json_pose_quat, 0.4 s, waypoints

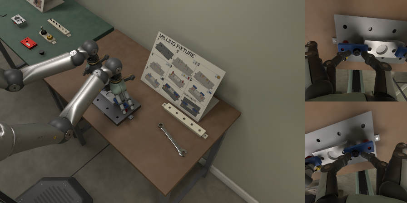R 631 -96 94, -1 0 -100, -20 -98 0, 23, tips 0 -21 145, 23 97 134, 0 20 147, -23 99 132. L 630 67 94, -1 -1 -100, 1 -100 1, 25, tips 0 22 145, 23 -94 136, 0 -20 147, -23 -95 135. Base. Camera 182 -778 1158, 42 42 -81, 70 -71 0
{"right": {"position": [0.631, -0.096, 0.094], "rotation": [0.001, 0.995, -0.100, -0.004], "gripper": 0.023, "thumb": [0.000, -0.021, 0.145], "index": [0.023, 0.097, 0.134], "middle": [0.000, 0.020, 0.147], "ring": [-0.023, 0.099, 0.132]}, "left": {"position": [0.630, 0.067, 0.094], "rotation": [0.006, 1.000, 0.005, -0.003], "gripper": 0.025, "thumb": [0.000, 0.022, 0.145], "index": [0.023, -0.094, 0.136], "middle": [0.000, -0.020, 0.147], "ring": [-0.023, -0.095, 0.135]}, "base": [0.000, 0.000, 0.000]}

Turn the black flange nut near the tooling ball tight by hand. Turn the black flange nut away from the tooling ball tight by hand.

{"right": {"position": [0.632, -0.096, 0.094], "rotation": [-0.002, 0.942, 0.337, 0.001], "gripper": 0.025, "thumb": [0.000, -0.022, 0.145], "index": [0.023, 0.102, 0.129], "ring": [-0.023, 0.102, 0.129]}, "left": {"position": [0.629, 0.066, 0.093], "rotation": [-0.001, 0.900, 0.435, -0.003], "thumb": [0.000, 0.023, 0.145], "index": [0.023, -0.102, 0.130], "middle": [0.000, -0.021, 0.147], "ring": [-0.023, -0.102, 0.129]}}
